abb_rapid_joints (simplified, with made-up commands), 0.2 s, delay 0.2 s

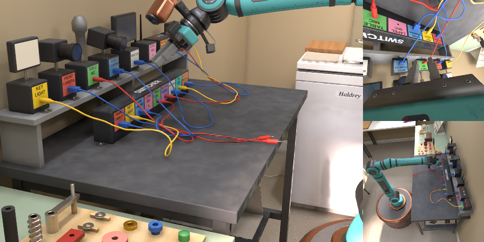R joints -6 -7 106 35 44 -51, 709 158 196, 58 46 -67, -63 78 -1, 24. Camera 211 1380 463, 31 -89 -32, -94 -33 1
MoveAbsJ [-6.0,-7.1,105.6,35.0,44.2,-50.6], v10, fine, tool0;
g_MoveTo 23.7;

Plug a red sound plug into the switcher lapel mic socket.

MoveAbsJ [-2.5,-6.5,106.2,43.6,69.8,-82.5], v200, fine, tool0;
